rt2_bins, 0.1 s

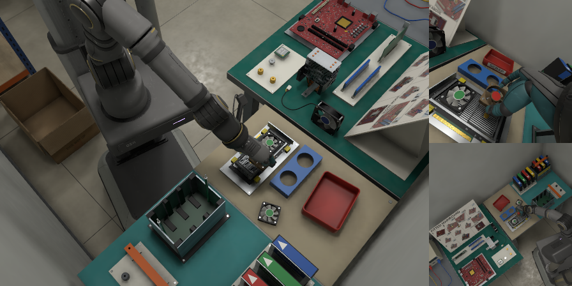R 440 229 78, -9 29 -95, 96 29 0, 30, tips 12 8 104, 13 66 105, 6 37 54. Base. Camera 774 -67 924, -44 22 -87, 49 87 -3

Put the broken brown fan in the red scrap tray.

0 143 137 127 128 128 132 205 128 128 128 128 128 128 128 129 128 128 128 128
